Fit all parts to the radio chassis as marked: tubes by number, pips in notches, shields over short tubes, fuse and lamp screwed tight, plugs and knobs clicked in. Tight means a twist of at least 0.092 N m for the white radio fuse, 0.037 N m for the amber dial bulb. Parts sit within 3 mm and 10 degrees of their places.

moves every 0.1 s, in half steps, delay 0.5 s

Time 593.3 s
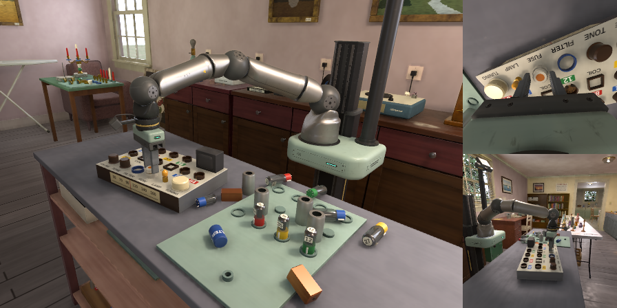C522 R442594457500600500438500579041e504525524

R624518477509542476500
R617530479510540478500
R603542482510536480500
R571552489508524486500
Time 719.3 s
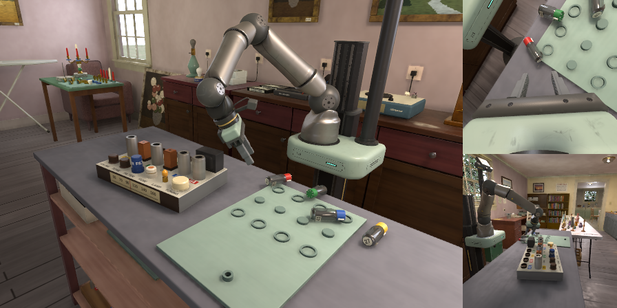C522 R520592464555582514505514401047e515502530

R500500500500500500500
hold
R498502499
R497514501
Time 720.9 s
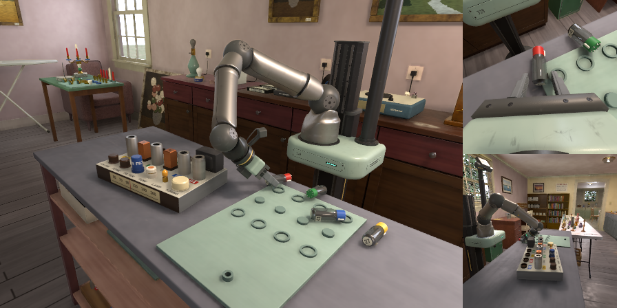C522 R534610467566570528540500408047e505520525

hold
hold
R488472504504502506500
R472446511508502514500
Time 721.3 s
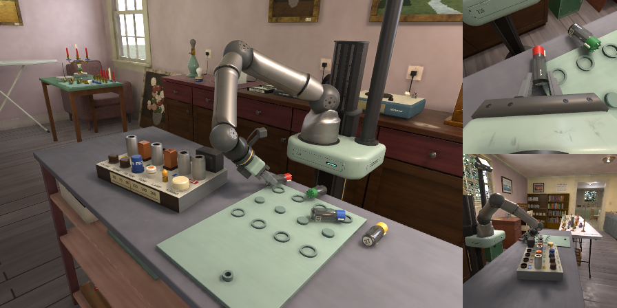C522 R534610467566570528540500408029e505520525

R446434524513506527500
R423432535517510539500e546424515
R412428539520510544500e550426515
R408430540519512546500e553430507
R406434539517514550500e553438507
R401440541515516551500
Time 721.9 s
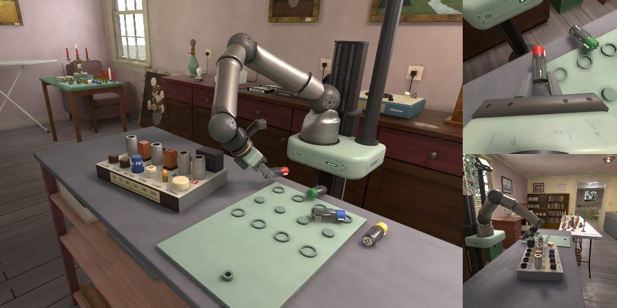C522 R527601469558575531536510407029e510509527

R393460545513518556500
R385480548509518561500
R381492549506520562500e526478506
R379496548502520563500e517486506
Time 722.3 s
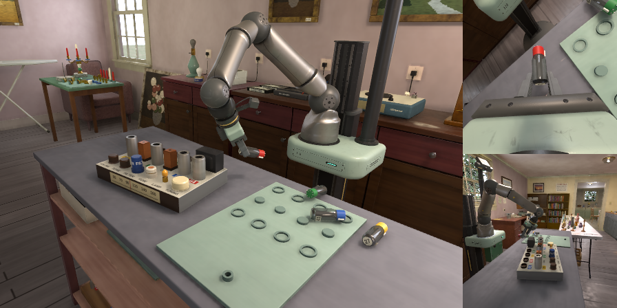C522 R507585478532587537519533407029e522494530

R379498548497520563500e515486506
R381500549492518565500e511490504
R380502546488516564500e505496504
R383500543485516561500e497502501
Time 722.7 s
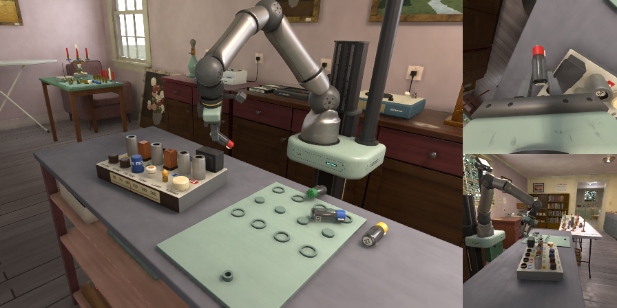C522 R482579489498591541488541410029e530486531

R400506537484512552500e492506499
R425512529486508542500e490508498
R460510515491504524500
R489506502
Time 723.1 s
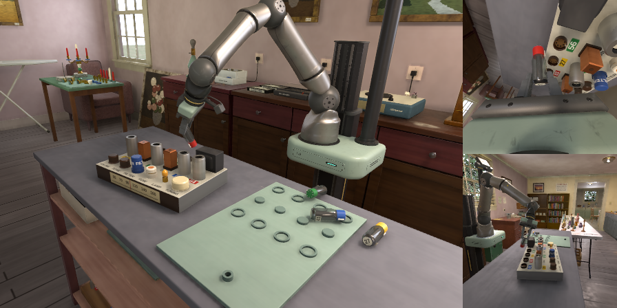C522 R455578499461583540459523412029e532484532

hold
hold
R500502500
hold
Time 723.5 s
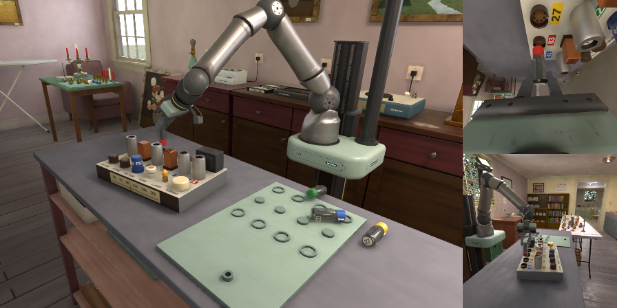C522 R438579506440572536448500414029e531486532

R500506500
R500514500502500501500
R500518500
R500518500
R499518502
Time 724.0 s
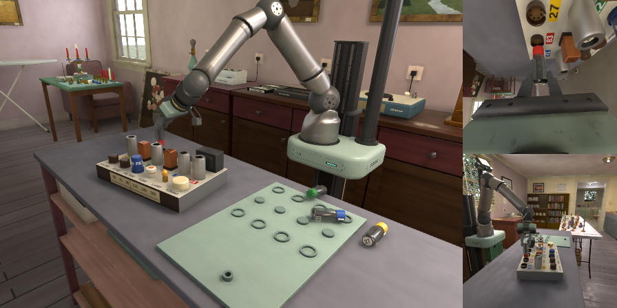C522 R438580506440571536449500414029e530486532

R500520500
R498516499
hold
hold
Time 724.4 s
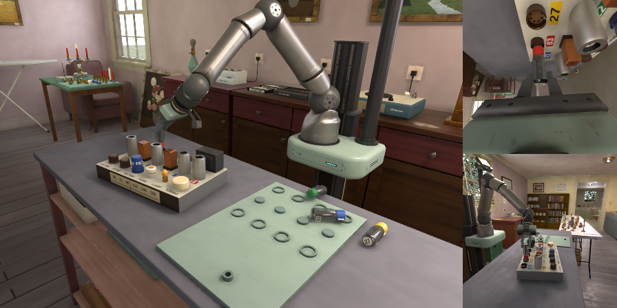C522 R438583506440571537449500414029e529487531

R498516499499486497500
R498516499499474497500
R498516499499470497500
R498516499500472496500
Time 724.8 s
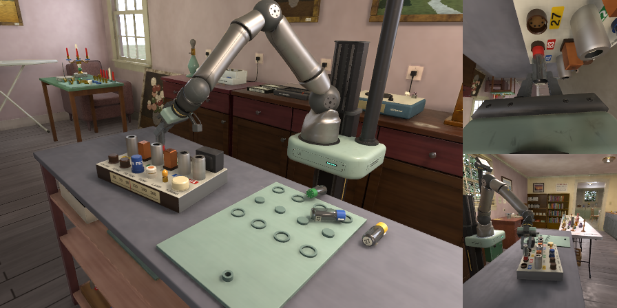C522 R438584506439570537448500414029e528488530

R498506499501482498500
R500504500501486498500
hold
hold
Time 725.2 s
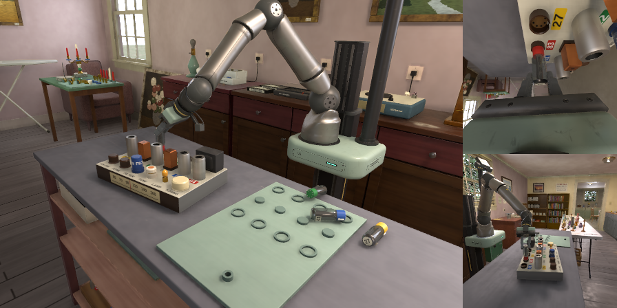C522 R438585505435571529459500409029e531486533

R498514499501486498500
R498522499501480498500
R500526500
R500528500
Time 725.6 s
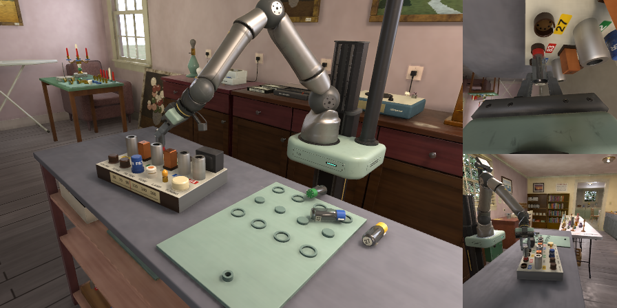C522 R438586505434571524466500406030e531485533

hold
R500530500
hold
hold
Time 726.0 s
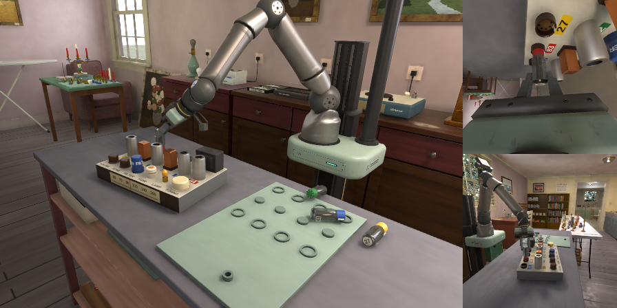C522 R438586505431570521471500404030e532485534

R500532500
R500536500
R500540500
R500542500e480516512
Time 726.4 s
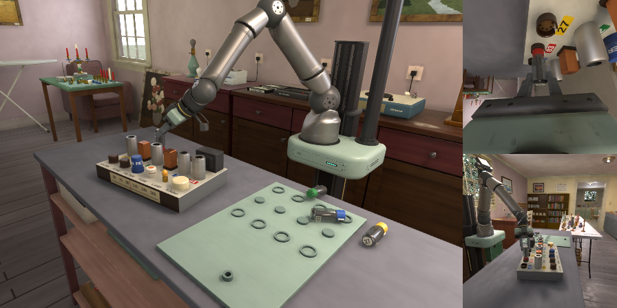C522 R438586505431569521471500404029e532485534

R500544500e480516512
hold
hold
R500526500
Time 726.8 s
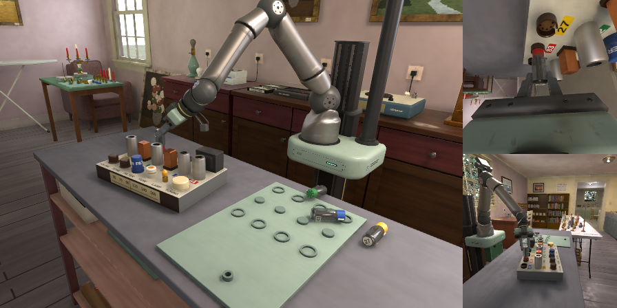C522 R438586505430569521472500404029e532485534

R500510500
R500504500
R500500500
R500498500
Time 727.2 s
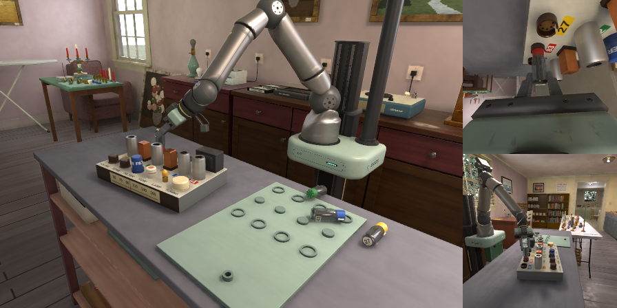C522 R438586505430568520472500404029e531485534

hold
hold
R500498500501496498510
hold
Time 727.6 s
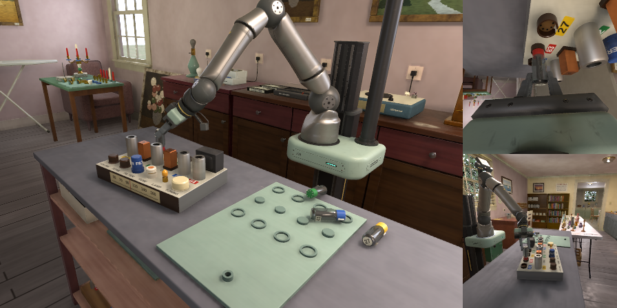C522 R438586505432570520472500404030e532485535

hold
hold
hold
hold
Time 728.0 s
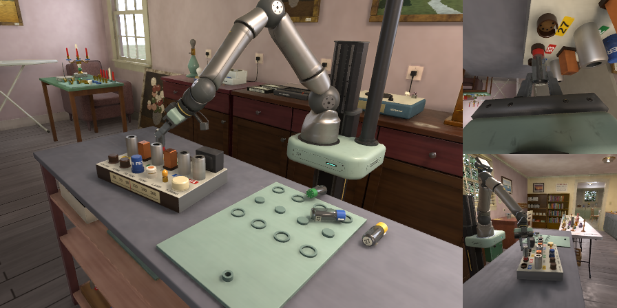C522 R438586505432570520473500404040e532484535

R503470497
R512442490501498496507
R544452468509496486500
R578480442517494477500
R597498426521492472500e513494477
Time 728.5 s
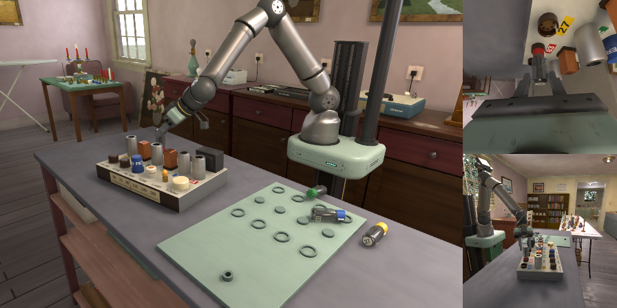C522 R438586505432571519474501403040e532484536

R604508424523490468500e501502475
R604512424522490465500e495506468
R607512421519490467500e492510465
R607512421519488467500e487516461
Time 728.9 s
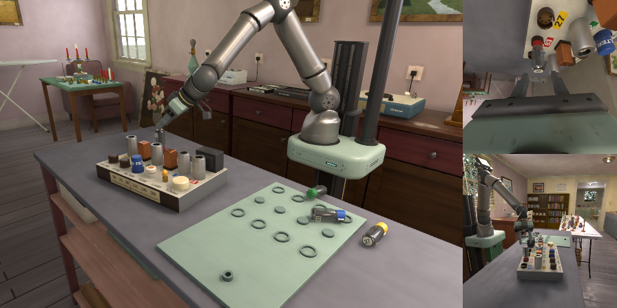C522 R445577500437575521476507403047e539479534

R607512423517488466500e484520458
R605514422515488465500e481524454
R605516422514488465500e476530450
R604522424514488465500e476538446
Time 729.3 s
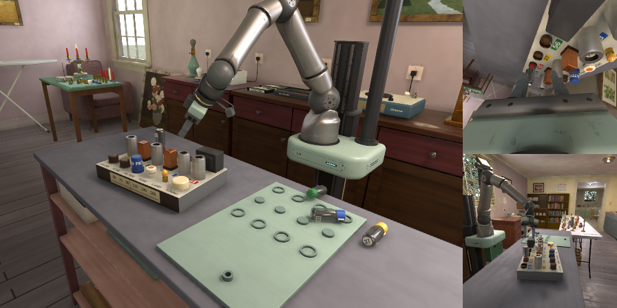C522 R468577484454584529488527404047e539480527

R603526426512488464500e475544441
R604528424509488465500e476548439
R601528425507488464500e479550436
R601528425507488464500e483556433
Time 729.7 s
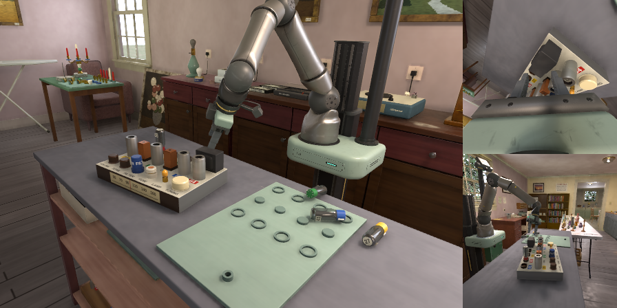C522 R491580467473589537505540408047e536485517

R601526425505488464500e488560431
R604526424504490463500e494562431
R604526424503490465500e499566431
R602526423501488464500e505570431
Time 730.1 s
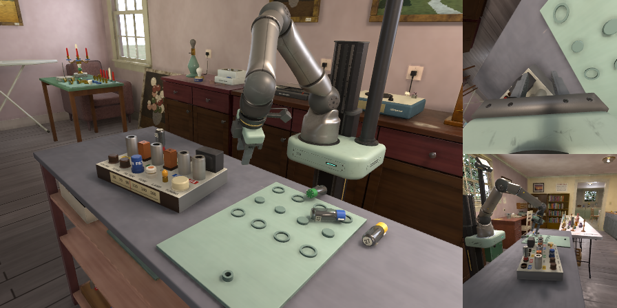C522 R514586450493590543526543413047e531495504

R601524425499488463500e511574431
R601524425497490463500e518576432
R600524423497492463500e528578432
R600524423495492464500e537580431
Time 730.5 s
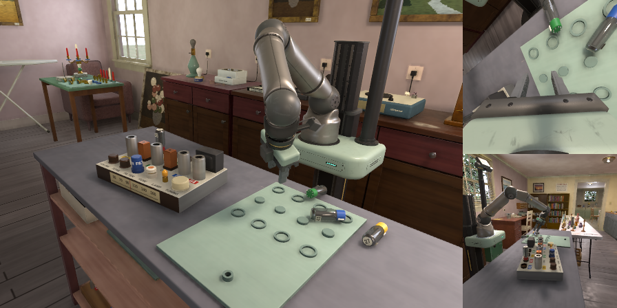C522 R540592431517586547546536419047e529509488

R599524426494492466500e544582435
R584522438494494470500
R565520452494496476500
R535510475497498486500
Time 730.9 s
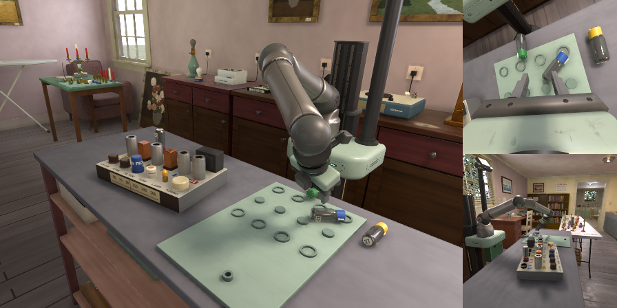C522 R563597414537579549561519423047e534526472

R510504491
hold
hold
R508508507
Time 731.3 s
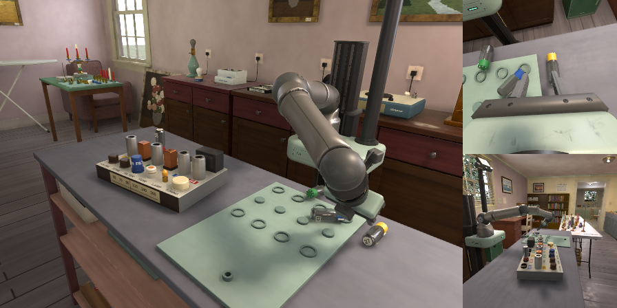C522 R582602400551571548568501426047e544542460

R516516515
R511514511
R504512501
R500528500
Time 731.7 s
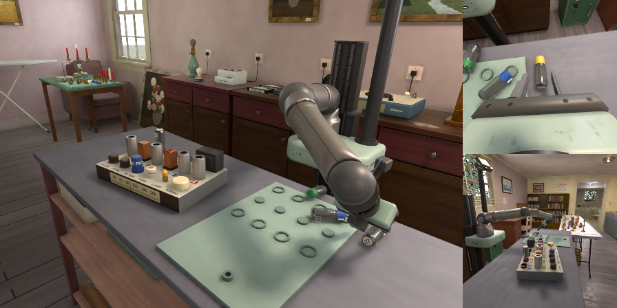C522 R583602399553570548568500426047e545544459

R500544500
R500540500
R500524500
R500510500
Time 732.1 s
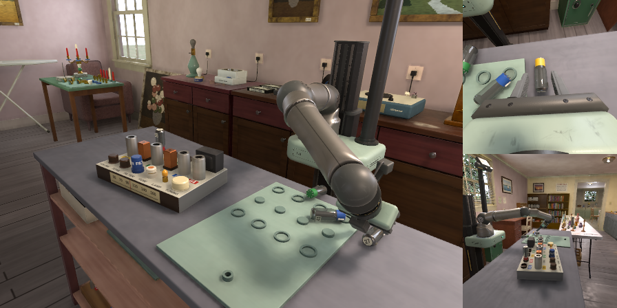C522 R585605401553570548568500426047e544543460

R500504500
hold
R500500500499500502460
R500500500500500500460
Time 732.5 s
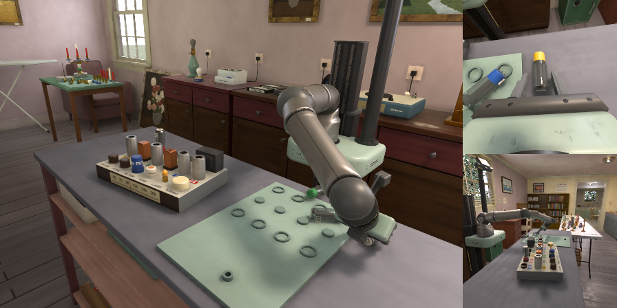C522 R585613401553570548568500426047e544547459

R500500500500500500470
hold
hold
hold
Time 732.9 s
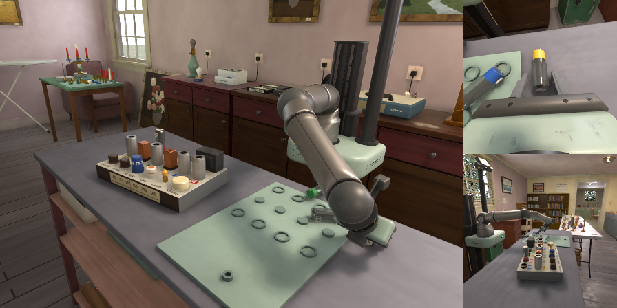C522 R585614401553570548568500426041e544547459

R494470504499500502500
R486440510500500504500e485462518
R461426528498502512500
R437430547496502522500
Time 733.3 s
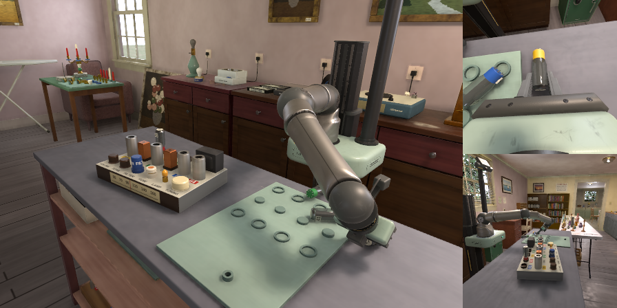C522 R585614401552570548568500426029e544547459

R416440562495504530500
R406460567494504532500e458408576
R401466569493504534500e463416580
R400466571493506534500
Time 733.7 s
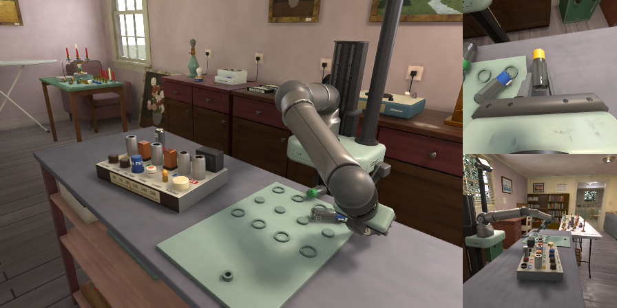C522 R579601405547575546567504426029e540539463

R403466570492506533500
R401468569490506532500e498422585
R400468571490506532500e503428587
R400466571490506532500e512430586
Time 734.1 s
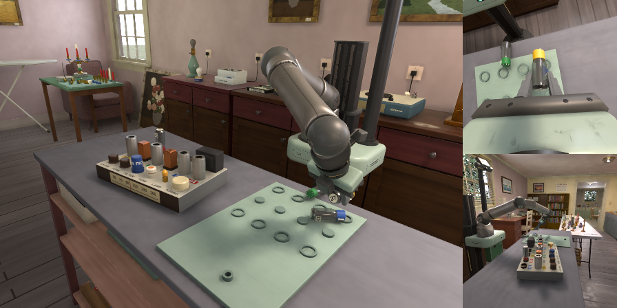C522 R561593418531586541562515423029e531517480

R401464569487506534500e522432583
R401464569487506534500e529436582
R399464568486508531500e535442577
R399464568484508530500e540446575
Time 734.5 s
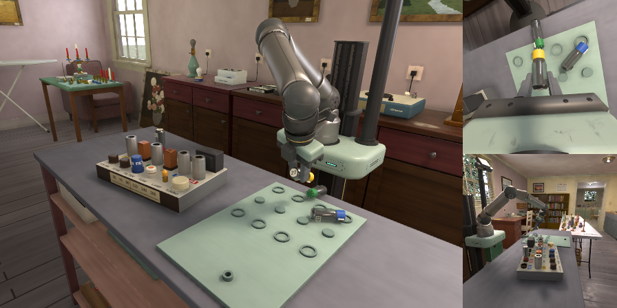C522 R539586434510594533554523419029e530499499

R401464569484506530500e546452571
R403464570484506530500e550458564
R401474569482508530500e549464555
R398484570480508531500e544470547
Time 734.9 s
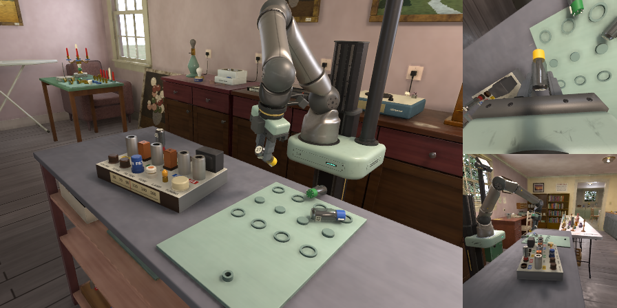C522 R516578449488596523543526414029e536485518

R396490571480506531500e536478540
R397494572480506531500e528486534
R398504570478506530500
R401514569477506527500
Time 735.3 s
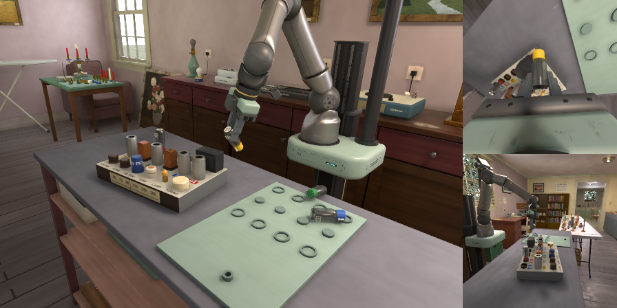C522 R494571465467594512532523408029e546476532

R413528561480504524500
R424544552481504521500
R437548542485502518500
R450548536486502514500
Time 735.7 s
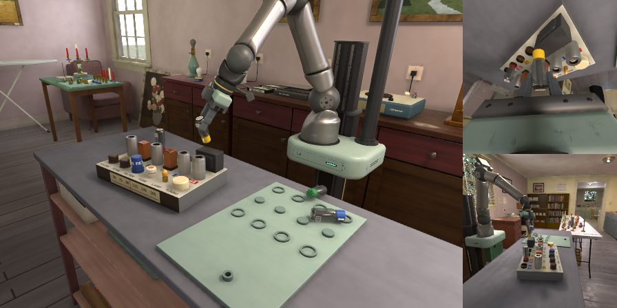C522 R471570481446584499523514404029e552472540

R468534522490502509500
R485516507
hold
hold
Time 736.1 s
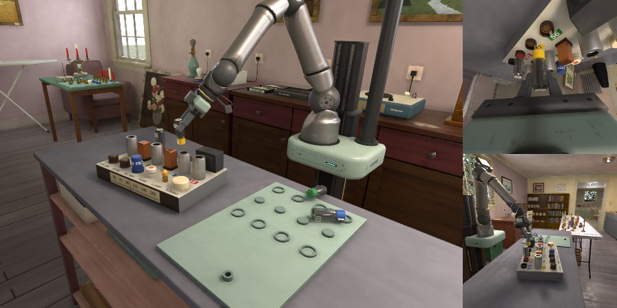C522 R454578493433574490519504402029e546475541

R500500500
R500508500
R501514498
R501516498
